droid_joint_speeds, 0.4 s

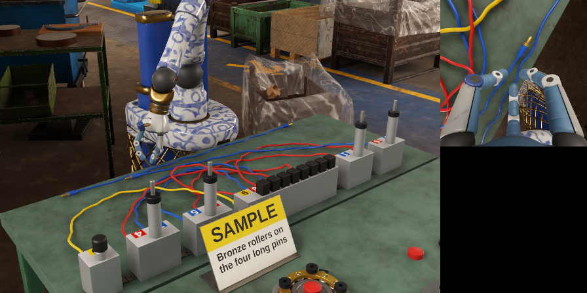R joints 8 21 -43 125 7 29 129, 309 -324 57, -2 -26 -96, -100 6 0, 23, tips 0 -20 147, 17 10 147, -17 10 147. Torso joints 506. Base. Camera 1649 -1074 764, -72 56 -40, 61 79 -1

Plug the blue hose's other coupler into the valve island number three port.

[0.22, -0.07, 0.16, 0.10, 0.17, -0.23, -0.21, 0.84, 0.000, 0.000, 0.000, 0.000, 0.000, 0.000, 0.000, 0.000, 0.000, 0.000, 0.000, 0.000, 0.000]
